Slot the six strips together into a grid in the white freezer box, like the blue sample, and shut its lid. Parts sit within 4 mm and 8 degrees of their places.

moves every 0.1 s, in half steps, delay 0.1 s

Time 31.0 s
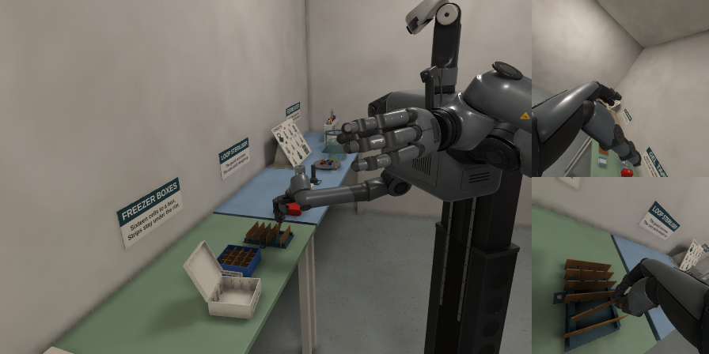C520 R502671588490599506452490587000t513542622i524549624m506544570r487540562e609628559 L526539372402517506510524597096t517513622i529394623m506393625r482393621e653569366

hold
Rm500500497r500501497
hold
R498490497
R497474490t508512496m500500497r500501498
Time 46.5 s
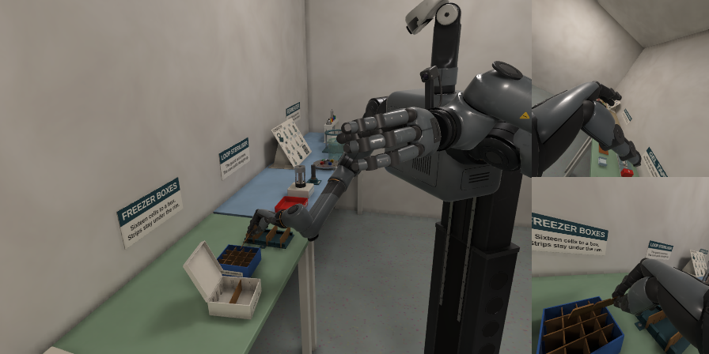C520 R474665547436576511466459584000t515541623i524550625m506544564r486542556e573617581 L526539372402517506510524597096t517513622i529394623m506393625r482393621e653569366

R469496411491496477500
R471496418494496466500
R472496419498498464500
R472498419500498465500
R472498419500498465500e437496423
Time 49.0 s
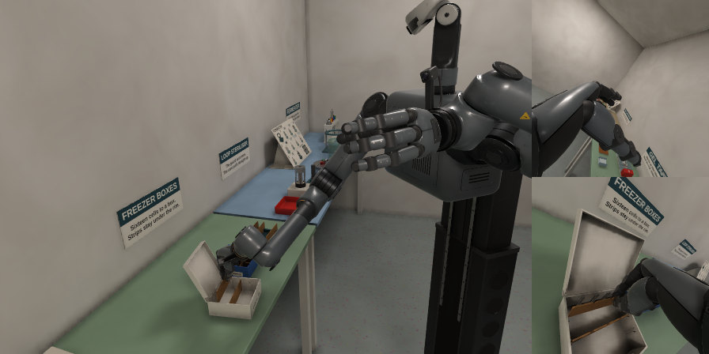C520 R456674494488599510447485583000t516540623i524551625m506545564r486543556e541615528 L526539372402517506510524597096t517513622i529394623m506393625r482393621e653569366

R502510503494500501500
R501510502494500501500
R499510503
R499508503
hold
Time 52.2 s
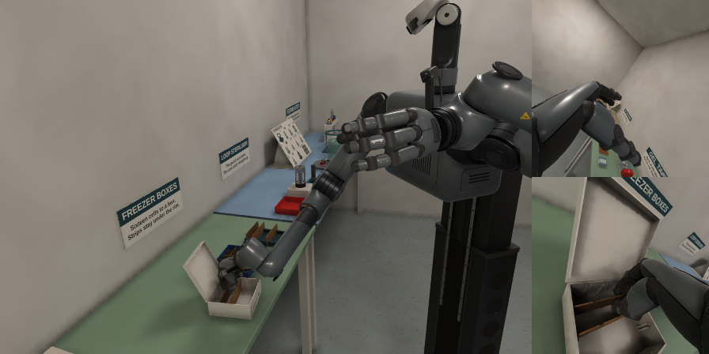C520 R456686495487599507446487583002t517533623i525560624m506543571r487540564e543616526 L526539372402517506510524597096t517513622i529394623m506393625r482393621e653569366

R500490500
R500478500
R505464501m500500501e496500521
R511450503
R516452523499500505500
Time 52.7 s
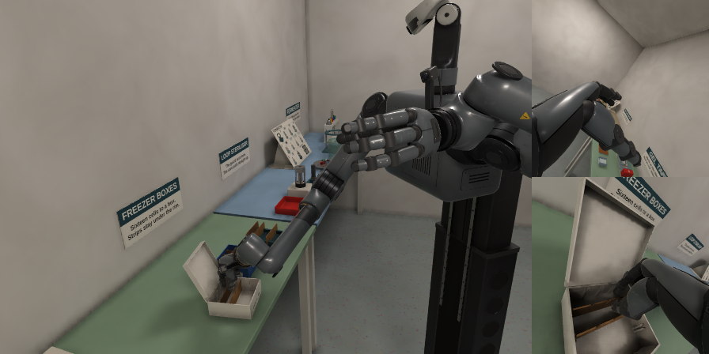C520 R456681495486599507446487583002t517534623i525559625m506544574r487540567e542616529 L526539372402517506510524597096t517513622i529394623m506393625r482393621e653569366

R522468557496502514500
R524486581494502522500
R525498587494502529500
R524502585495502535500e554512593
R523502584496502537500e553502587
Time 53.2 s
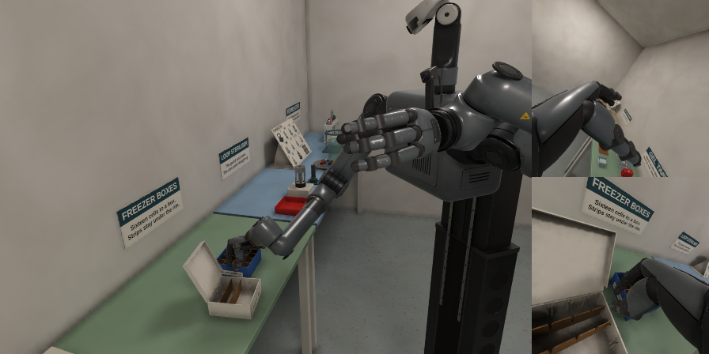C520 R461673510471596503450482584002t517534623i525559625m506544575r487540567e552622549 L526539372402517506510524597096t517513622i529394623m506393625r482393621e653569366

R522504582500502535500e551498576
R522506582502502536500e548494567
R523506584504504535500e544490560
R525504590507504533500e538486554
R522504594509504520500e532480551
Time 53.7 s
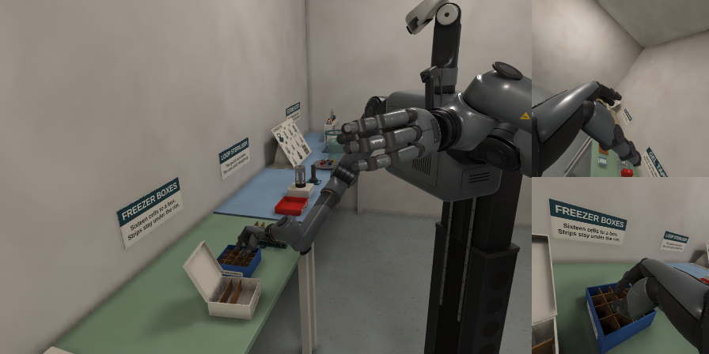C520 R467673533440580504460466585002t517534623i525559625m506544575r487540567e566621570 L526539372402517506510524597096t517513622i529394623m506393625r482393621e653569366

R521502596512506500500e527474551
R518498594509506483500e522470550
R515498586506504471500e518468547
R512498581503504466500e513464546
R514498580499504463500
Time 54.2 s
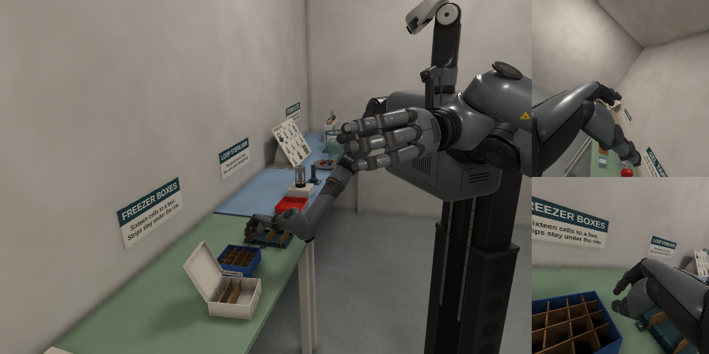C520 R473673561446583514461461583002t517534623i525559625m506544575r487540567e574612587 L526539372402517506510524597096t517513622i529394623m506393625r482393621e653569366

R514498580497502463500
R512496581495502464500
R512496581493502467500e503452537
R512498581490502467500e501448537
R511502579490502471500
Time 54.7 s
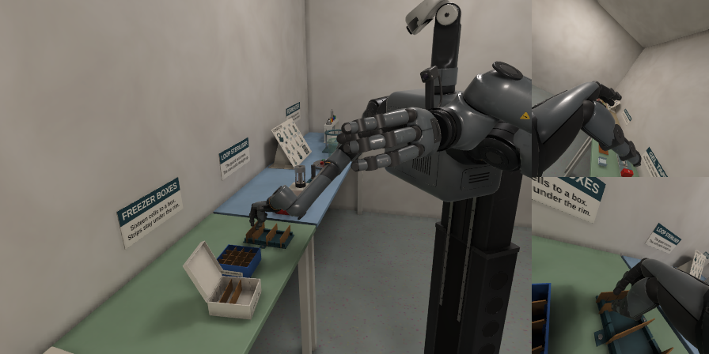C520 R477673581474596510453478586002t517534623i525559625m506544575r487540567e576602596 L526539372402517506510524597096t517513622i529394623m506393625r482393621e653569366

R514510573493502483500
R511518554495502491500
R505526525500500496500
R500522504
R499512498
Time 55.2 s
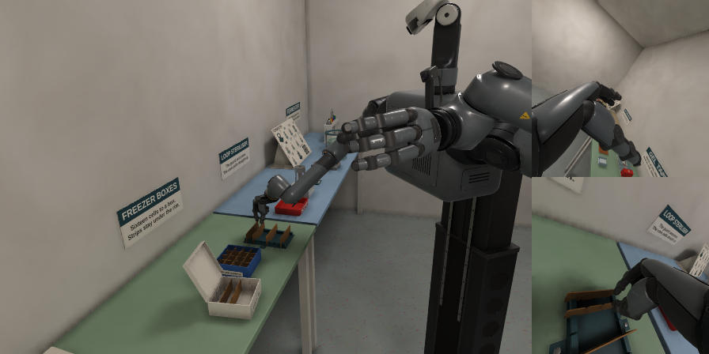C520 R481677597490599505451491587001t517534623i525559625m506544575r487540567e577596600 L526539372402517506510524597096t517513622i529394623m506393625r482393621e653569366

hold
hold
hold
R503508501
R502518499
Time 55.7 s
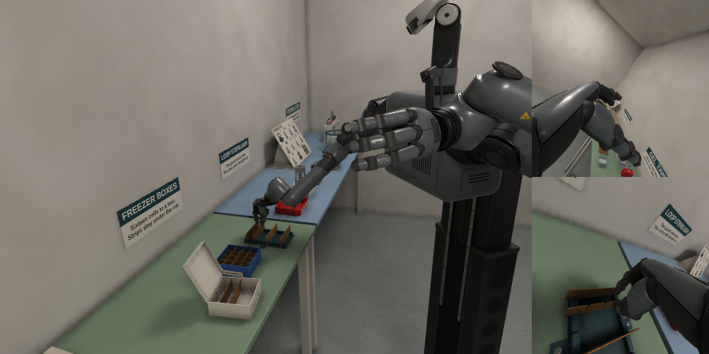C520 R481679597489599505451490587001t517534623i525559625m506544575r487540567e577597599 L526539372402517506510524597096t517513622i529394623m506393625r482393621e653569366

R500520500
R500518500499500503500
R500516500
R500514500
R500508500
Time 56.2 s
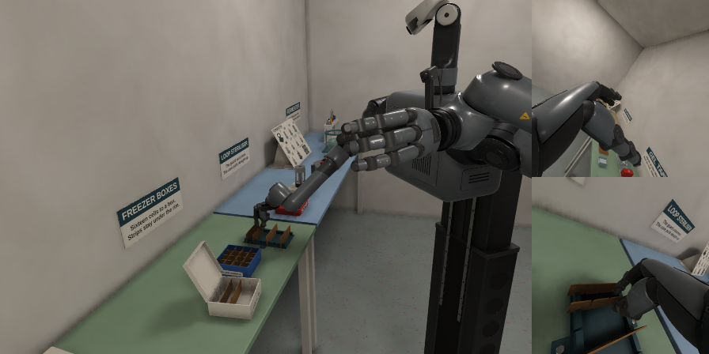C520 R481684597488599505451490587001t517534623i525559625m506544575r487540567e577600597 L526539372402517506510524597096t517513622i529394623m506393625r482393621e653569366

hold
hold
Rt500502500i500496500
Rt500504500i499494500
hold
Rt500504500i499494499
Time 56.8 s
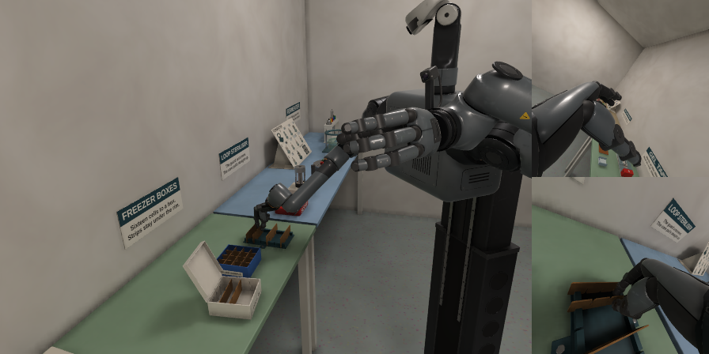C520 R481685597488599505451490587000t517536623i524555625m506544575r487540567e577600597 L526539372402517506510524597096t517513622i529394623m506393625r482393621e653569366

R500498500t500504500
R500488500t500504500e497488506
R500474500t501504498i500495498m500500499
R501462502t501509497i499489496m500500497r500500497
R501454502t502513495i499485494
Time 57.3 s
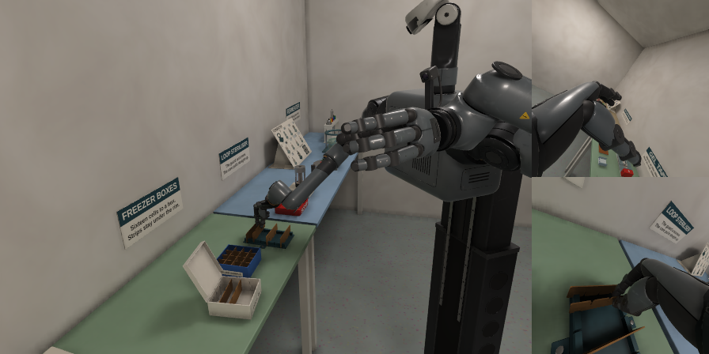C520 R481681597488599505451490587000t516539623i524552625m506544574r487540567e577598598 L526539372402517506510524597096t517513622i529394623m506393625r482393621e653569366

R500452500m500500497r500500497
R500456500t503514495m500500497r500500497
R500474500m500500497r500500497
Rm500500497r500500497
Ri499487494m500500497r500500497
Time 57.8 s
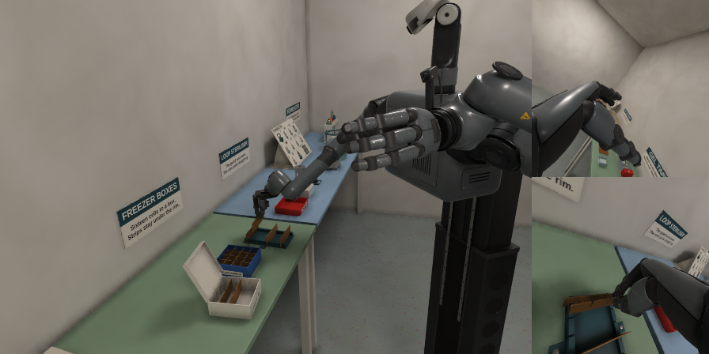C520 R481671597488599505451490587000t516540623i524550625m506544570r487540561e578592602 L526539372402517506510524597096t517513622i529394623m506393625r482393621e653569366

hold
R501498497m500500497r500501498
R500488488
R499478475m500500497r500501498
R497474455504500507500e494502497
R498476437506500515500e495514491
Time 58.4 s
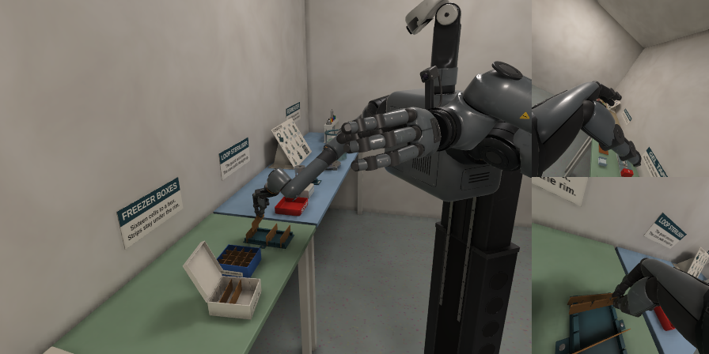C520 R481667593487599505452489587000t516539623i524550624m506544565r487541558e578592602 L526539372402517506510524597096t517513622i529394623m506393625r482393621e653569366

R499486422510498524500m500501499r500501499e500530484
R497496416509496532500e499544475
R499502415507496533500e502548471
R499502415506496534500e500548468
R498504418504494535500e499546466
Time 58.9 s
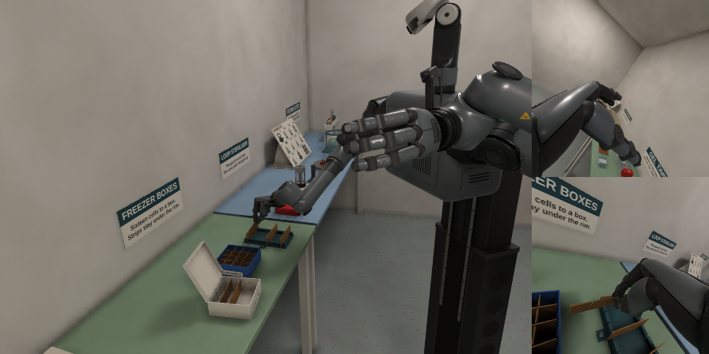C520 R479665571462592512455470584000t516539623i524550624m506545563r486542556e578601597 L526539372402517506510524597096t517513622i529394623m506393625r482393621e653569366

R497504416501494537500e497544463
R500504412497494534500e495542459
R498502409494492529500e492540458
R496502405491492517500e485536458
R492500403488492500500e479530456
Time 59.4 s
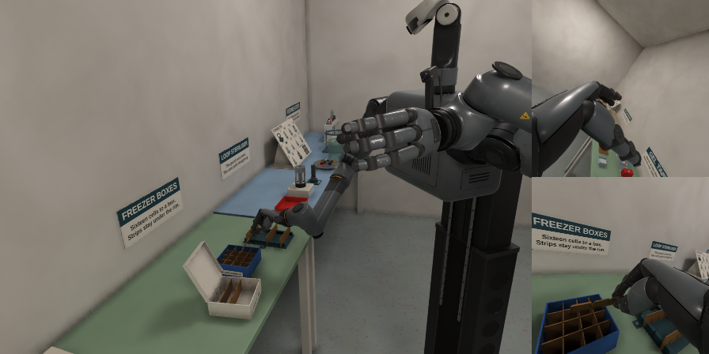C520 R478665544436576507461459582000t516539623i524550624m506545563r486542556e575615583 L526539372402517506510524597096t517513622i529394623m506393625r482393621e653569366

R490496407488492484500e474524455
R491496413490492471500e468522454
R490496415494494466500e461522449
R490496415498494464500e455520438
R490498415500494465500e451514431
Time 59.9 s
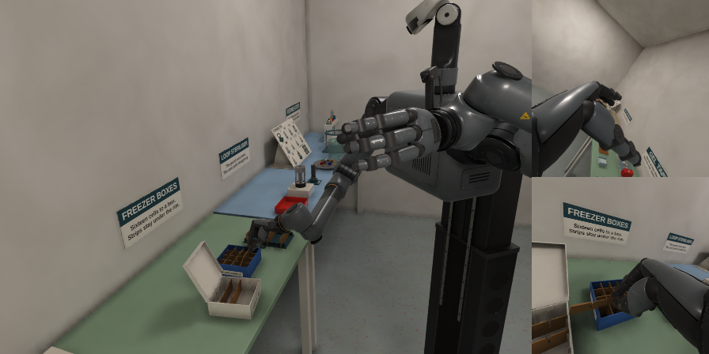C520 R475665519456590497448477582000t516539623i524550624m506545563r486542556e565621569 L526539372402517506510524597096t517513622i529394623m506393625r482393621e653569366

R490498415503496466500t505514495r500501500
R490498415505496465500
R489498418506496466500
R488504424507496475500
R488514435505496485500
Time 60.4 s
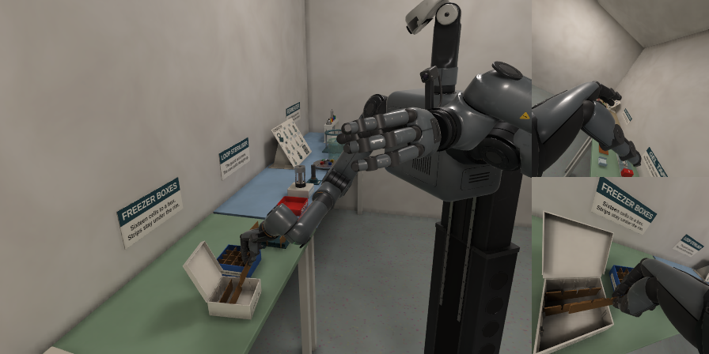C520 R473665498484599500440490580000t516539623i524550624m506545563r486543556e554623551 L526539372402517506510524597096t517513622i529394623m506393625r482393621e653568366

R489524465502498492500e479492464
R491526492
R495516503
R498504504
hold
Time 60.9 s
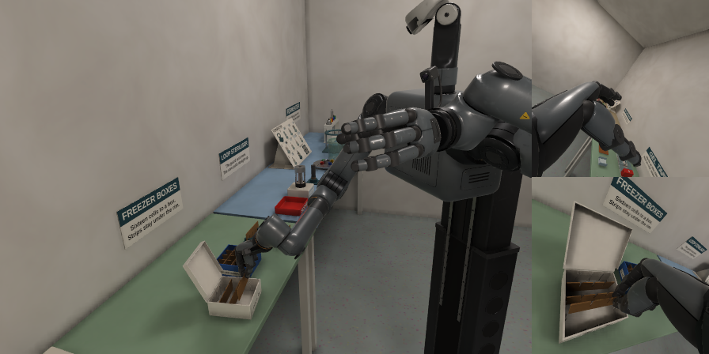C520 R471670492489599502439492579000t516539623i524550624m506545563r486543556e549621541 L526539372402517506510524597096t517513622i529394623m506393625r482393621e653569366

hold
R499506498498498501500
R497512499497496502500
R498514501
R500512500
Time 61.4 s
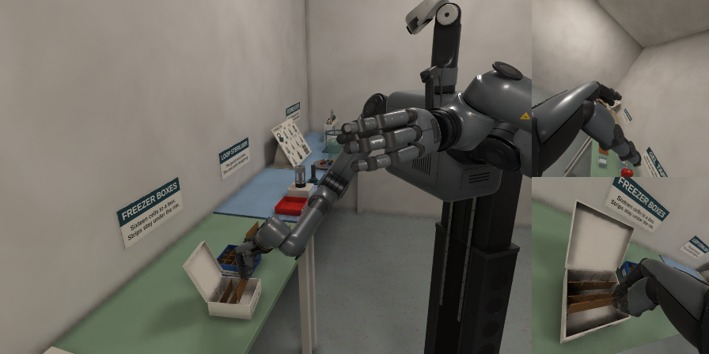C520 R471672492488599500438492578000t516539623i524550624m506545563r486543556e549622542 L526539372402517506510524597096t517513622i529394623m506393625r482393621e653569366

R501510497
R501508497498500501500
R499506498497500502500
R501508502496500500500
R502510503496500500500
